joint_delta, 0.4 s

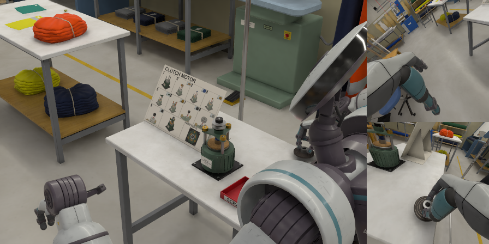R joints 74 88 -83 76 146 -34 -43, 575 -721 805, -1 35 -94, 100 0 -1, 12, tips 22 36 153, 24 81 154, 9 54 86. L joints 40 39 11 121 41 -99 11, 635 436 1001, 0 0 -100, -100 0 0, 119, tips 21 14 152, 30 -130 154, 6 -130 154. Torso joints 468. Base. Camera -319 856 1924, 63 -60 -49, -69 -73 0

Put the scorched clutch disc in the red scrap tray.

R507512511512476489527488t502517495i502484495m500500495 B500500500
